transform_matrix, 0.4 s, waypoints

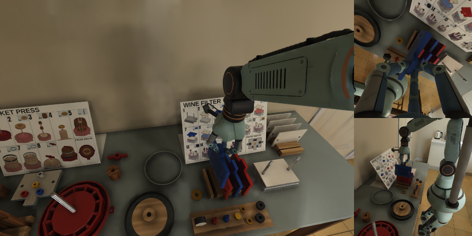R 346 1 1114, 0 1 -100, 2 -100 -1, 5, tips 0 -15 145, 5 7 142, -5 7 143. Base. Head -9 44. Camera 51 197 1561, 71 -11 -69, -15 -99 0
matrix: 1.000 0.024 0.002 0.346 0.024 -1.000 0.006 0.001 0.002 -0.006 -1.000 1.114; gripper: 0.005; thumb: 0.000 -0.015 0.145; index: 0.005 0.007 0.142; middle: -0.005 0.007 0.143
base: 0.000 0.000 0.000
head: -0.155 0.763

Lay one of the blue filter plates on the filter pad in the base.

matrix: 0.999 -0.051 0.002 0.344 -0.051 -0.991 0.124 -0.013 -0.004 -0.124 -0.992 1.148; gripper: 0.024; thumb: 0.000 0.013 0.127; index: -0.020 -0.011 0.118; middle: 0.021 -0.012 0.117
